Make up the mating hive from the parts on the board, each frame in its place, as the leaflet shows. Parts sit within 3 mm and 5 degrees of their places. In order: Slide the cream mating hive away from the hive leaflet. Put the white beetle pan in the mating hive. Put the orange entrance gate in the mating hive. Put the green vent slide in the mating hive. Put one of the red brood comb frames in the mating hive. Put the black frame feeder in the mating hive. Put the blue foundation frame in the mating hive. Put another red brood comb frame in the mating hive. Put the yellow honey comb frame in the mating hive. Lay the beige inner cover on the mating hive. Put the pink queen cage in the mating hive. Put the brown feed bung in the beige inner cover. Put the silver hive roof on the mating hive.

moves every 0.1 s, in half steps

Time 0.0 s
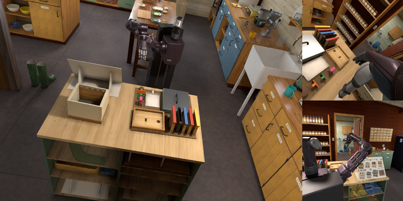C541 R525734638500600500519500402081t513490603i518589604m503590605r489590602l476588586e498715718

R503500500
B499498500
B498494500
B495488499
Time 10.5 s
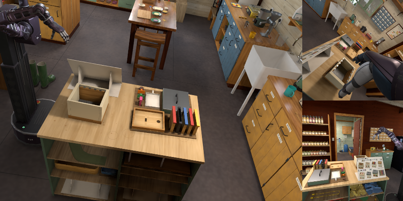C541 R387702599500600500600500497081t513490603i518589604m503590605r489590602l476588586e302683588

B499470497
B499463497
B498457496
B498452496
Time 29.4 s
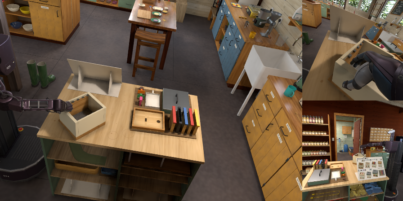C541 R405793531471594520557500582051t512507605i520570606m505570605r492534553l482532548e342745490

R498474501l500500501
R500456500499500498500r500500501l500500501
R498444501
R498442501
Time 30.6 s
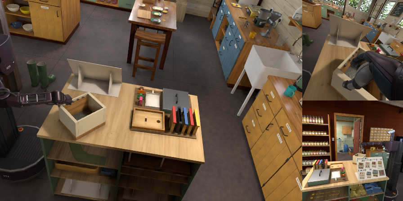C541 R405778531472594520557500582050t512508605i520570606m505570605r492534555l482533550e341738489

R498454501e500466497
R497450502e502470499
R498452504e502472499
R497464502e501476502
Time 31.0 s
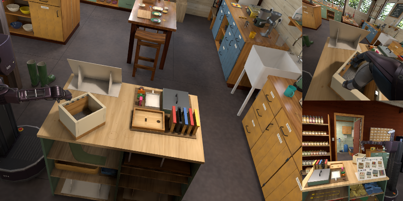C541 R405768531472594520557500582050t512508605i520570606m505570605r492534555l482533550e341731488

R498480501e500488500
Re497494500
hold
hold
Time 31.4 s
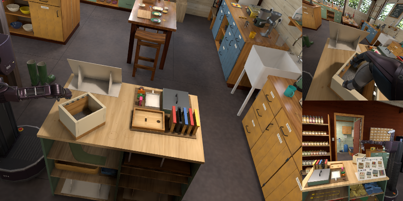C541 R405766531472594520557500582050t512508605i520570606m505570605r492534555l482533550e342729488

hold
B500501499
B498504496
B496508490
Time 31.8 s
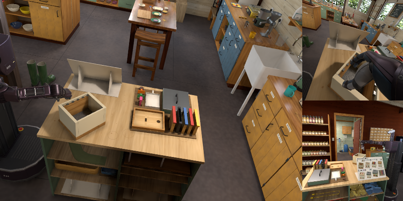C541 R405766530472594520558500582050t512508605i520570606m505570605r492534555l482533550e341729489

R496498505 B494513485
B492518480
B489523475
B487528469
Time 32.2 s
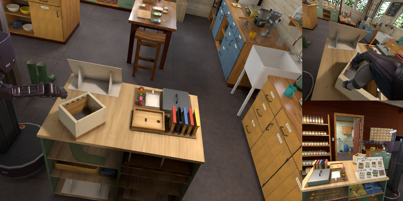C541 R398766531473594522563500578050t512508605i520570606m505570605r492534555l482533550e333729492

B486532465
B485536460
B483540456
B481544451
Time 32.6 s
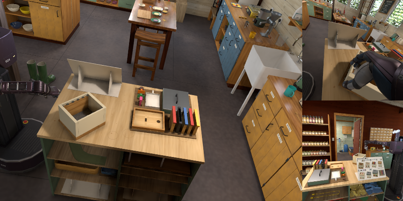C541 R387766532475594524570500571050t512508605i520570606m505570605r492534555l482533550e317729502

B480548447
B479552442
B478555439
B476558436
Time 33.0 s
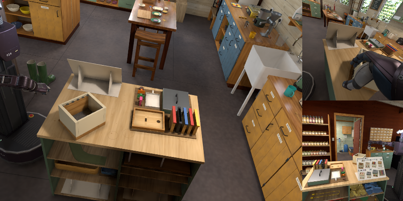C541 R368766538480594528582500557050t512508605i520570606m505570605r492534555l482533550e297729518

B475561433
B474564429
B474567426
B473568425
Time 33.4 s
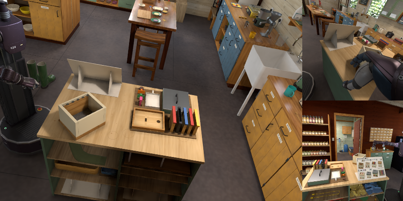C541 R348765548487594532592500539050t512508605i520570606m505570605r492534555l482533550e275729543

B472570423
B472571422
B472572422
B472573420
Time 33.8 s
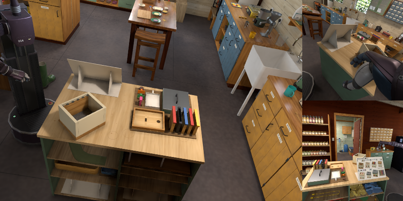C541 R330765564494594534598500517050t512508605i520570606m505570605r492534555l482533550e257729575

B472572420
B471574418
B471574419
B471574419
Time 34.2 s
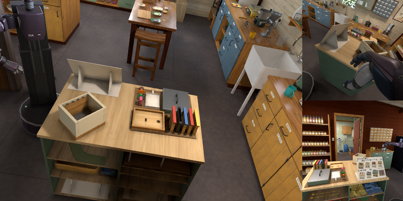C541 R315765584502594534600500494050t512508605i520570606m505570605r492534555l482533550e247729611

B472573420
B472571422
B473570423
B473567426
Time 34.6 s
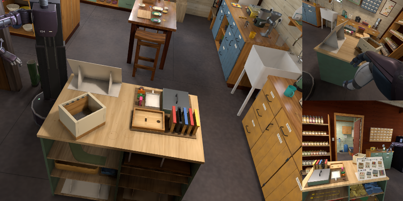C541 R306765606510594533596500472050t512508605i520570606m505570605r492534555l482533550e245729648

B474565428
B474563430
B476561433
B477558437
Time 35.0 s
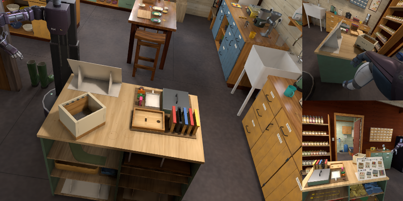C541 R302765624515594531590500456050t512508605i520570606m505570605r492534555l482533550e251729681

B478554441
B478551443
B480547448
B482544451
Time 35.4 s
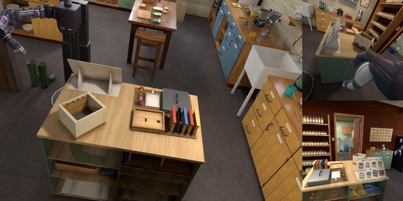C541 R301765644521594527580500440050t512508605i520570606m505570605r492534555l482533550e260729706

B484539456
B485534461
B486531466
B488527470
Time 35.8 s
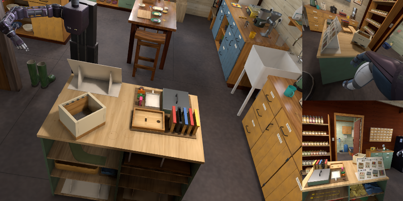C541 R302766655524594525573500432050t512508605i520570606m505570605r492534555l482533550e269730722

B490522475
B492517481
B494512487
B496508491
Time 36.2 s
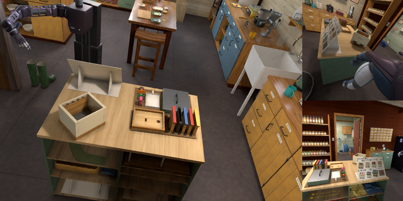C541 R304765661525594524570500428050t512508605i520570606m505570605r492534555l482533550e274730730

hold
B499504499
B497508500
B494514498
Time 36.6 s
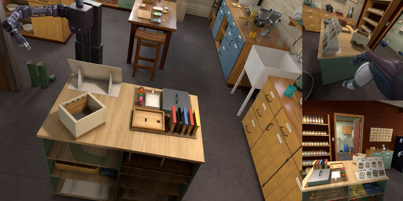C541 R305766661525594524569500428050t512508605i520570606m505570605r492534555l482533550e276729732

B492520497
B490526497
B487532497
B484537496
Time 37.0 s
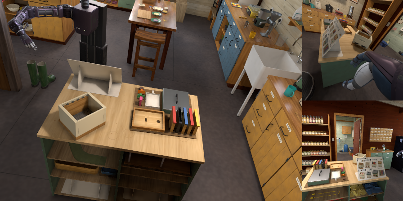C541 R317766663525594524568500427050t512508605i520570606m505570605r492534555l482533550e287729733

B482543495
B481547494
B479553494
B478557493
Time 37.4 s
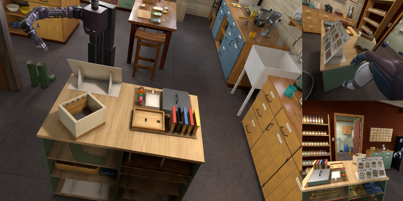C541 R334766666526594523567500426050t512508605i520570606m505570605r492534555l482533550e307729737

B476560493
B475563493
B474566493
B473568492
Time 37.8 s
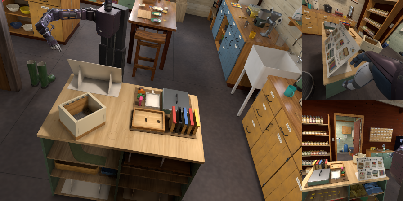C541 R363765670526594523566500425050t512508605i520570606m505570605r492534555l482533550e334729741

B472569492
B471571492
B471572492
B471572491
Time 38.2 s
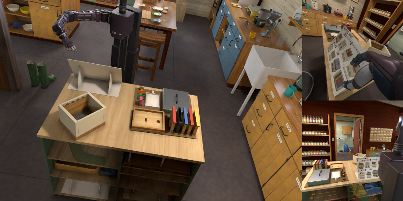C541 R392766673526594522564500423050t512508605i520570606m505570605r492534555l482533550e364729745

B472572491
B472571492
B472570492
B473567492
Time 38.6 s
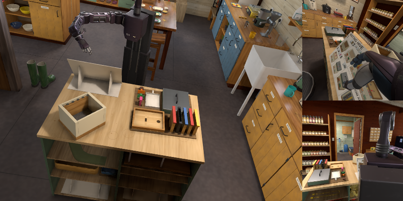C541 R421765676527594521562500422050t512508605i520570606m505570605r492534555l482533550e395729748

B474565492
B475562493
B477558494
B478554494
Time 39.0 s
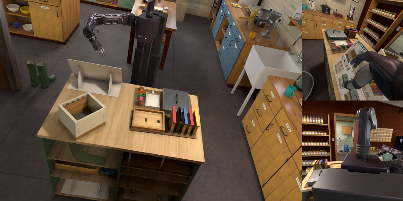C541 R446765678527594521560500420050t512508605i520570606m505570605r492534555l482533550e422729751

B480550494
B481546495
B484541495
B486536496
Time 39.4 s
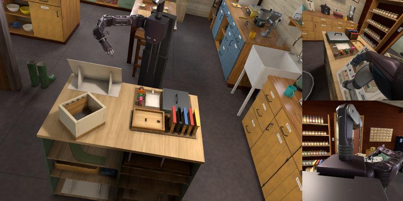C541 R464765679528594520559500419050t512508605i520570606m505570605r492534555l482533550e442730752

B488530496
B490524497
B492518498
B495512499
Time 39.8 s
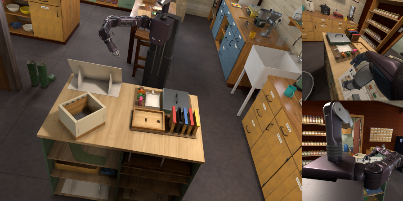C541 R473765679528594520559500419050t512508605i520570606m505570605r492534555l482533550e453730753

B497506500
hold
hold
hold
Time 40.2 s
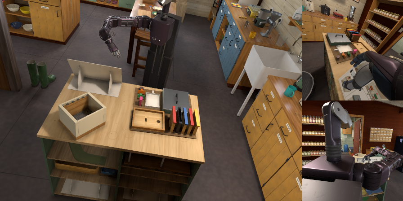C541 R474766679528594520559500419050t512508605i520570606m505570605r492534555l482533550e455730753

hold
hold
hold
hold
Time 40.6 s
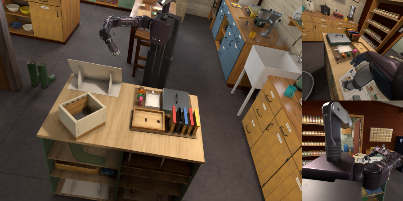C541 R474766679528594520559500419050t512508605i520570606m505570605r492534555l482533550e455729753

R522510496498504501500t500497500i500503500m500503500
R546524487498510504500
R571540478496514508500
R588548472496518511500
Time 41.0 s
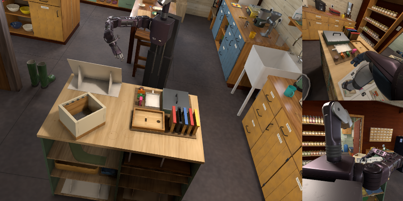C541 R484771676526595517553501415055t512505605i520573606m505573605r492534555l482533550e455731753

R596554471496520511500e506504482
R599556468495520509500e512500473
R598556467493522511500
R601558467493522511500
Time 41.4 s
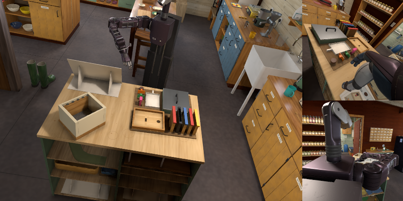C541 R503783669520597510540501408055t512505605i520573606m505573605r492534555l482533550e458731747

R599556468493520511500
R601556470495520509500
R601556467493522511500
R601558467494522512500
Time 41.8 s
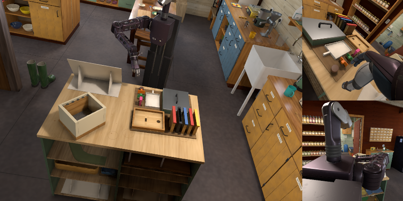C541 R522795663515599504526500403055t512505605i520573606m505573605r492534555l482533550e466733734

R598558467494522512500
R598558467494522512500
R600558465493522511500e586554435
R598558467493522511500e596552441
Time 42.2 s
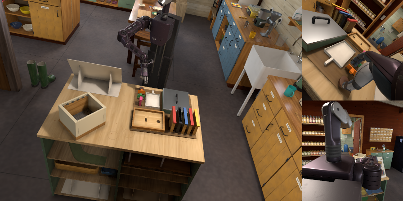C541 R542807656508600499512498401055t512505605i520573606m505573605r492534555l482533550e481743721

R598558467494522512500e605550446
R591552470494520512500
R574542475495516509500
R553530484495512506500
